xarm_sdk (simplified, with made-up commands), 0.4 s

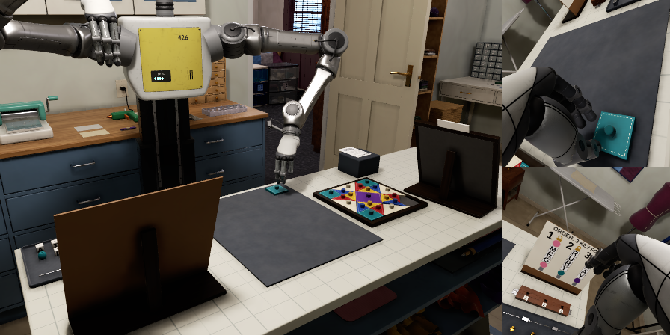R 531 -239 1318, 0 0 -100, 100 0 0, 104, tips 9 -10 133, 25 112 135, 7 113 135, -11 113 131. L 411 300 877, 0 0 -100, -80 59 0, 24, tips 15 -30 134, 26 -71 136, 7 -71 135, -11 -43 71. Base. Camera 1603 -327 1423, -86 37 -35, 39 92 0
right.set_servo_cartesian([531.0, -238.6, 1318.1, -179.9, 0.0, 90.0])
right.set_gripper_position(850)
right.move_thumb(8.8, -10.0, 133.1)
right.move_index(24.9, 112.2, 134.9)
right.move_middle(6.5, 112.7, 135.3)
right.move_ring(-11.4, 113.1, 131.3)
left.set_servo_cartesian([410.9, 299.7, 877.3, 179.8, -0.1, -126.5])
left.set_gripper_position(199)
left.move_thumb(15.2, -30.4, 134.3)
left.move_index(25.5, -70.9, 135.7)
left.move_middle(6.7, -70.8, 134.9)
left.move_ring(-10.9, -43.1, 71.3)
base.move(0.0, 0.0, 0.0)

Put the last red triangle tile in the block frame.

right.set_servo_cartesian([531.0, -238.3, 1318.2, -179.9, 0.0, 90.0])
left.set_servo_cartesian([436.4, 340.7, 888.9, 179.9, 0.0, -101.9])
left.move_thumb(15.3, -30.1, 134.3)
left.move_index(25.3, -71.3, 135.7)
left.move_middle(6.7, -70.7, 134.9)
left.move_ring(-10.9, -43.0, 71.7)
